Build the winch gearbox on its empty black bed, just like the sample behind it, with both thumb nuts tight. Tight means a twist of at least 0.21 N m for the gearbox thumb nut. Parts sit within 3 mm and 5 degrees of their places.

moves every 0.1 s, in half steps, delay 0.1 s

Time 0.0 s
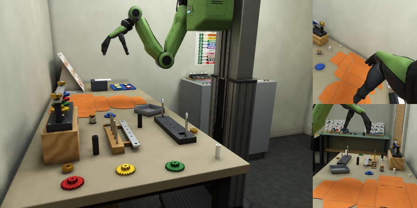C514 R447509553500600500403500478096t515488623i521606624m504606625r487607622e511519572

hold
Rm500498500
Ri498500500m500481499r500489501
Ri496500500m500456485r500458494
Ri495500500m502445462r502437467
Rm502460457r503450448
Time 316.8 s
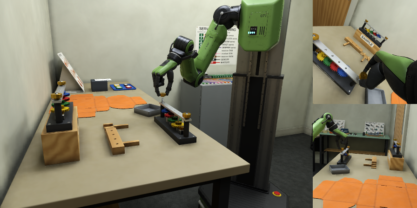C514 R506548484497600500413498450013t515527624i515565626m507545565r490542557e549540555

R500510500500498500500
R500510500
R502508499
R502508499
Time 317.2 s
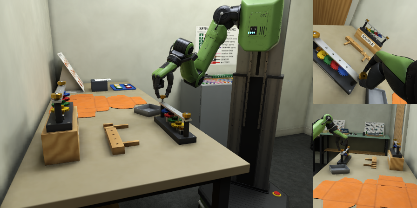C514 R506550484497600500414497450013t515527624i515565626m507545565r490542557e550541556

R500510500
R500510500500498500500
R500506500
R500502500
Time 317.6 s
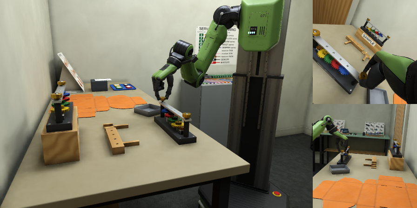C514 R506552484497600500414497449013t515527624i515565626m507545565r490542557e551541557

hold
R500500500
hold
Rt501503499i500497499
Rt500500501i500500501
Rt500499500i500502500
Rt500497500i500503500
Rt500496499i500504499
Rt500493500i500507500m500500502r500499502
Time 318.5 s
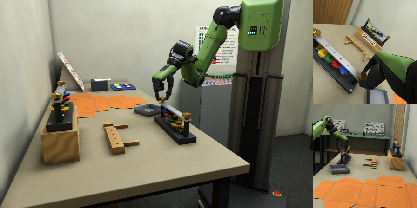C514 R506552484497600500414497449017t515524624i515568626m507545565r490542557e551541557

Rt500496500m500499505r500499505
Rm499500506r500498506
Rm499500505r500499505
Rm500500504r500499504
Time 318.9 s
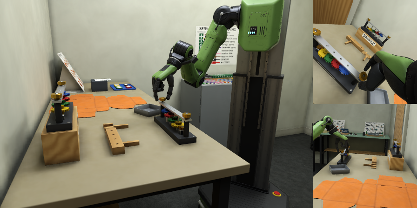C514 R506552483497600500414497449024t515520624i515574626m506544571r490540563e551541557

Rm500500502
Rm500500502
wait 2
R507502513499506498500
R515504524500512494500
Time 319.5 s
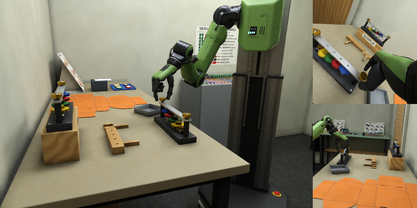C514 R506552483497600500414497449024t515520624i515574626m506544574r490540566e551541557

R519502529501510496500
R517500526501506497500
R514502521i500496499
R513502514i500493499
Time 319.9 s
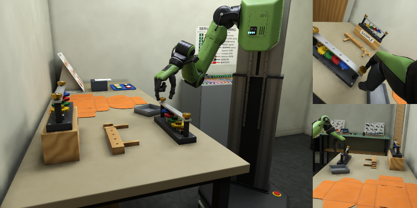C514 R509553488500600499411500454027t515520624i515580626m506544574r490540566e552542561

R514500510500498500500i501492499
R516500503500496500500i501491499
R516500499500494500500
R519498493500492500500i502492499
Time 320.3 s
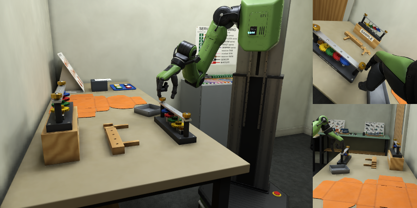C514 R512553491500600500411500454026t515520624i514577625m506544574r490540566e553542564

R519498487500490500500i502492499
R516500480500488500500i502493500
R512502475500488500500i502498501
R507502477500490500500i501503501
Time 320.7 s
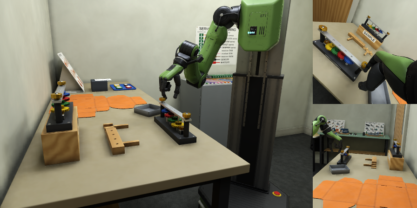C514 R515553490500600500414500449021t515520624i515567624m506544574r490540566e555543563

R501502478500492500500i500507501
R498502482500494500500i500509501
R496502482i499511502
R490502484i499512502
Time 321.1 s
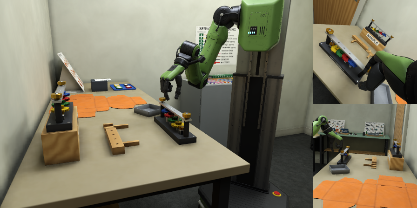C514 R516553486500600500417500444020t515520624i517566624m506544574r490540566e556544559

R485502488500502500500i499512501
R483504495500504500500i498511501
R481502500500506500500i498509500
R481502507502506499500
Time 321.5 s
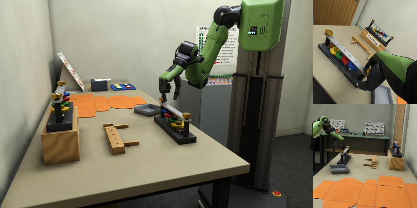C514 R514553484500600499416500445024t515520624i517574626m506544574r490540566e555543557

R481502513502508499500i497505500
R484500516500510500500i497500500
R490500518500510500500i498496500
R494500519500508500500i499494499
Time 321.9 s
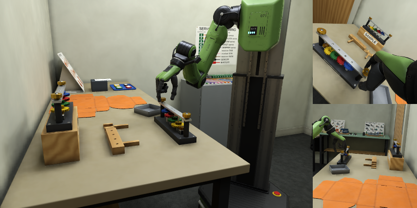C514 R511553485500600500414500449029t515520624i515583626m506544574r490540566e553542558

R498500518500506500500i500492499
R502500518500506500500i500491499
R506500517i501490500
R509498514i501489500
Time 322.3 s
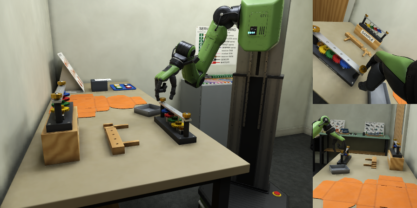C514 R510553489500600500411500454028t515520624i513581625m506544574r490540566e552542561

R513498508500498500500i502489500
R517500505500496500500i502490499
R516500499500494500500
R517500494500492500500i502493499
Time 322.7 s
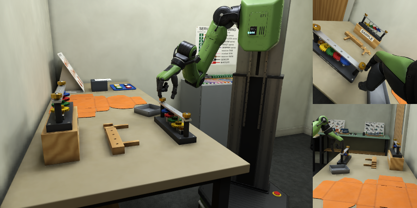C514 R512553491500600500411500454024t515520624i514574625m506544574r490540566e553542564

R516500486500490500500
R515500482500490500500i501499500
R510502480500490500500i501503501
R505502479500490500500i500506501
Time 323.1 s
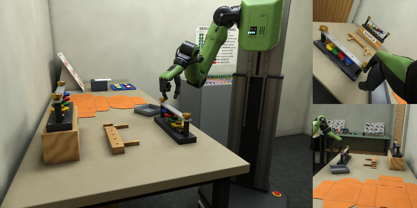C514 R515553490500600500414500449020t515520624i515566624m506544574r490540566e555543563

R501502478i500508501
R499502479500494500500i500510502
R493502481i499512502
R490502484i499512501
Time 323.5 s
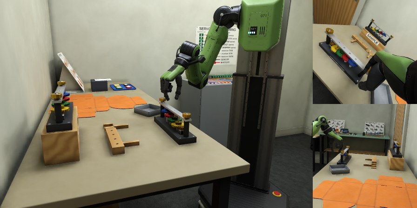C514 R516553486500600500417500444020t515520624i516566624m506544574r490540566e556544560

R485502488502502499500i499512501
R483502495502504499500i498512501
R482502502500506500500
R481502507500508500500
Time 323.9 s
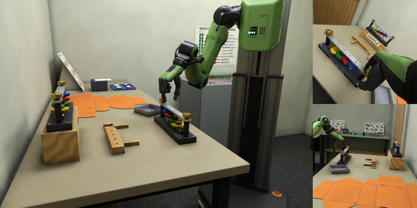C514 R514553484500600500417500445025t515520624i517575626m506544574r490540566e555543557

R483502512500508500500i497502499
R486500513500508500500i497498499
R491500512500506500500i498495499
R498500505i499493499
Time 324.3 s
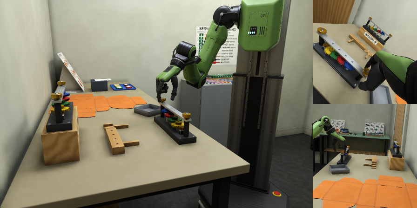C514 R511554485500600500414500449029t515520624i514584626m506544574r490540566e553543558

Ri500491499
R501498502i501490500
Ri501489500
R499498509500502500500i501487500
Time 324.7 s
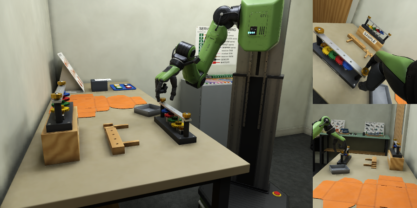C514 R510554486500600500413500450028t515520624i514582625m506544574r490540566e553542559

R499498515500506500500i501486499
R500500519500506500500i502485499
R503500520500506500500i502485498
R508500516i502484498
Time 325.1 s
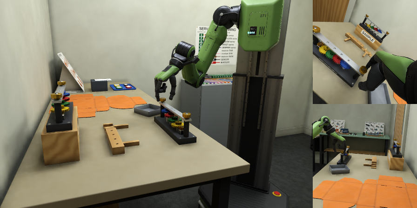C514 R509554488500600499412500453027t515520624i514579626m506544574r490540566e552542561

R511500513i502485498
R515498507
R517498505500496500500
R516500499500494500500i502495499
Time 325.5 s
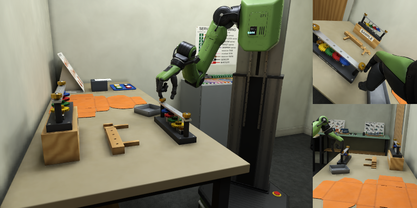C514 R511554491500600499411500454021t515520624i515567624m506544574r490540566e552542564

R517500494500492500500i501499500
R516500490500492500500i501502500
R514500487500490500500i500504501
R510500482500490500500i500506501
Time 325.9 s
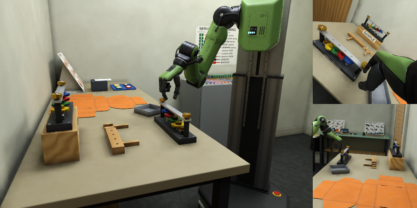C514 R514553490500600500413500450019t515520624i516565624m506544574r490540566e555543564

R507502478500490500500i500508502
R503502478500492500500i500509501
R499502479502494499500i499511501
R493502481i499512501
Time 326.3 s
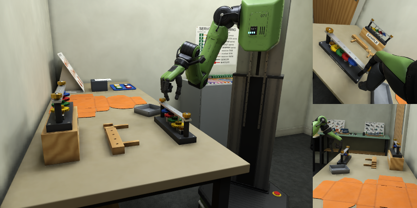C514 R516553487500600500417500445020t515520624i516567624m506544574r490540566e556544561

R490502484500498500500i499512502
R487502488500500500500i498513501
R483502493500502500500i498512501
R481502500500506500500i498509500
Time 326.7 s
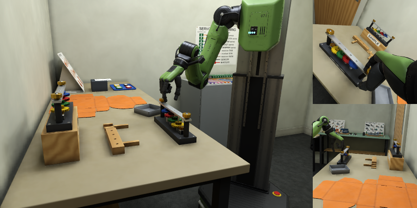C514 R515553484500600500417500444024t515520624i516575625m506544574r490540566e556544558

R480502505500508500500
R482502510500508500500
R486500513500508500500i498499500
R489500517500508500500i498496500
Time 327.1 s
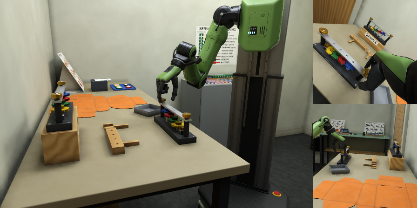C514 R511554485500600500415500448029t515520624i515584626m506544574r490540566e554543558

R491500518500510500500i498493500
R496500520500508500500i499491500
R501500521500506500500i500490500
R506500517i501489499
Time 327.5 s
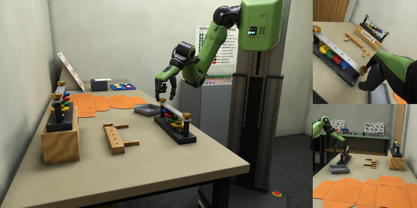C514 R510554488500600499412500453028t515520624i513582626m506544574r490540566e552542561

R509500514502502499500i501489499
R512498509i502489499
R515498505500498500500i502490499
R517500500500494500500i502491499
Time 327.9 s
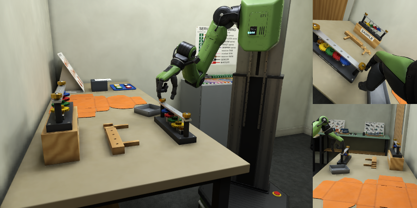C514 R511554491500600500411500454025t515520624i514576625m506544574r490540566e553542563

R518500496500492500500
R518500490500490500500
R514500485500490500500
R510500480500490500500i501501500
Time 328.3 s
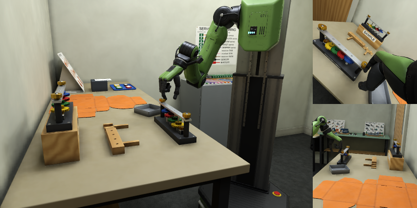C514 R515554491500600500414500450020t515520624i515567624m506544574r490540566e555543564

R507502478500490500500i501504501
R503502478500492500500i501507501
R499502479500494500500i500509502
R495502480i499511502
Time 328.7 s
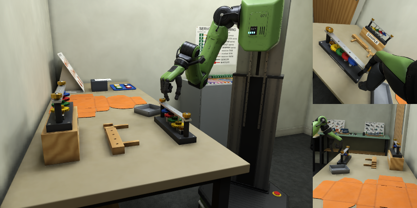C514 R516554487500600500417500445020t515520624i517566624m506544574r490540566e556544561

R492502484i499511502
R487502488i499512501
R485502493500502500500i498512501
R481502500500506500500i498510500
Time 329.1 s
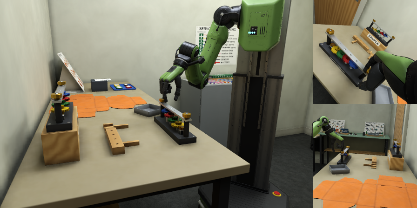C514 R515554484500600500417500444023t515520624i517573626m506544574r490540566e556544558

R480502505500508500500
R482502510500508500500
R484500514500508500500i497500499
R490500514500506500500i497497499
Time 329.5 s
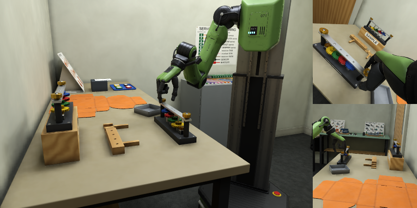C514 R511554485500600499415500448029t515520624i516583626m506544574r490540566e554543558

R496500508i498494500
Ri499491500
Ri500490500
Ri501488499
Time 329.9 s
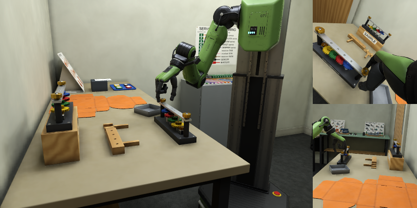C514 R510554486500600499414499450029t515520624i513583625m506544574r490540566e553543559

R499500504502502499500i502487499
R499500509502504499500i502486499
R498500513500504500500i502485499
R501500516500506500500i501484499
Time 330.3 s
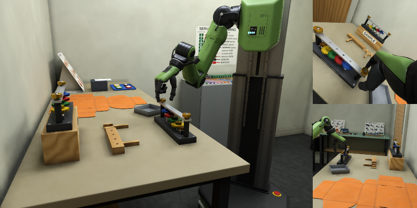C514 R510554486500600500413500451028t515520624i514581625m506544574r490540566e553542559

R504500518i501484498
R506500517502504499500i502483498
R507500514i502483498
R511500513i502482498
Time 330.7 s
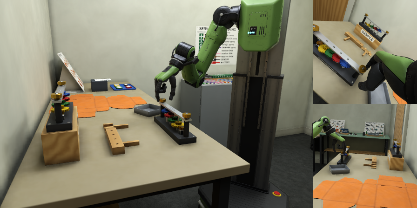C514 R509554489500600500411500454026t515520624i514578626m506544574r490540566e552542562

R514500510i502482497
R515498505i503488498
R515498501500496500500i502494498
R512500498i500506501
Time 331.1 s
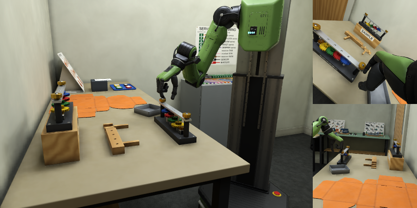C514 R512554491500600500411500454018t515520624i517561623m506544574r490540566e553542564

R511500496500494500500i498512502
R511500496500494500500i498512502
R509500490500494500500i499512502
R508502487500494500500i499511501
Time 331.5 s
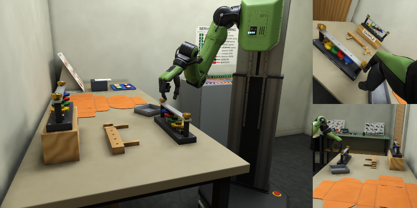C514 R514554491500600500413500450021t515520624i515568624m506544574r490540566e555543564

R507502483500492500500i500511501
R507502478500492500500i500511501
R506502475500492500500i501512501
R499502496500500500500i501513501 B500500500
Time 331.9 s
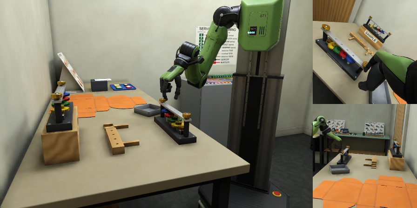C514 R516554491500600500415500448022t515520624i514570625m506544574r490540566e556544563

Ri501514501
Ri500514501
R496504495i500514501
Ri500515501
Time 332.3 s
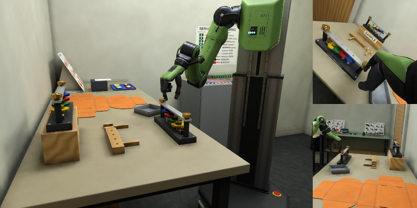C514 R516554491499600500414500448023t515520624i516571625m506544574r490540566e555544564

hold
R499504496i499515500
R504502499499500498500i499515500
R498500505499504498500i499515500
R484500508499510498500i499513500
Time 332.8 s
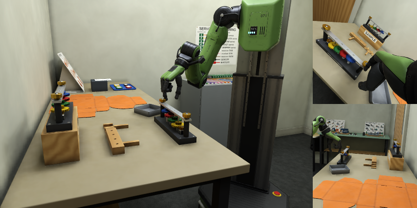C514 R516554491500600500414500448025t515520624i516575625m506544574r490540566e556544565

R472502505500514500500i499510500
R466502499500514500500i499508500
R465502491500510500500i499499500
R469500485500506500500i500490500
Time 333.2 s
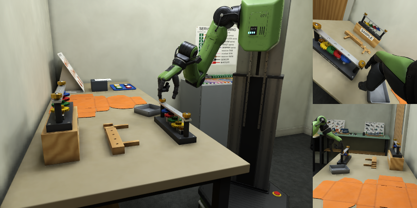C514 R512554493500600500410500456030t515520624i515586626m506544574r490540566e553542565

R476498479i501489500
R481498475500498500500
R488500470500492500500
R497500467500488500500
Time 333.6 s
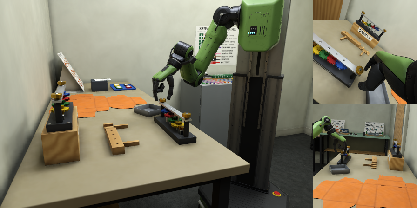C514 R506554489500600500410500457025t515520624i515576626m506544574r490540566e550541560

R504500475500490500500
R504498488
R501500497
hold
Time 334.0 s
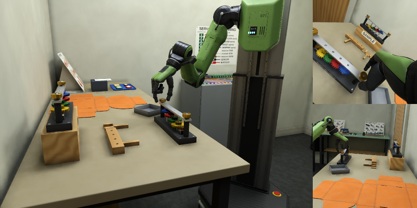C514 R506554483500600500412500452025t515520624i515575626m506544574r490540566e551541556

hold
hold
R501500497509480507500t501502500i500497500
R503500497520462514500i500495499
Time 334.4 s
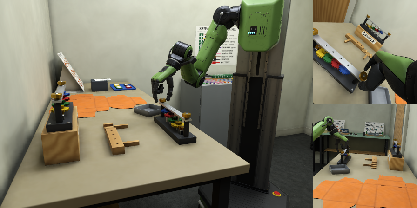C514 R506554484500600501413500451025t515520624i515575626m506544574r490540566e551541556

R505502496523454517500i499498500
R505502496522452520500t500503499i500495499
R506502498518454521500t500508498i501491498m500500497r500501498
R506502500516454522500t499500500i500501500m500499500r500500501
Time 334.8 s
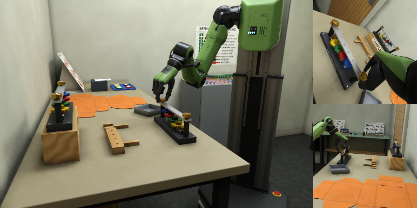C514 R506554483484598514434500425019t515523624i515570625m506544574r490540566e552542555

R506502500515456524500t500497501m500500501r500500501
R506500500512460523500
R504500499509474514500
R502500499504490505500
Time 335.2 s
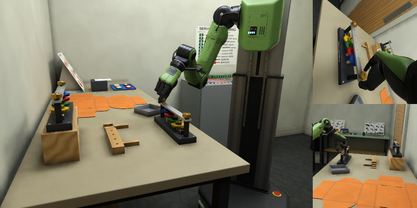C514 R507554484463592516460500408021t515522624i515572625m506544574r490540566e555543558

hold
hold
Rt500505500i500496500
Ri500495500
Rt500505500i500495500
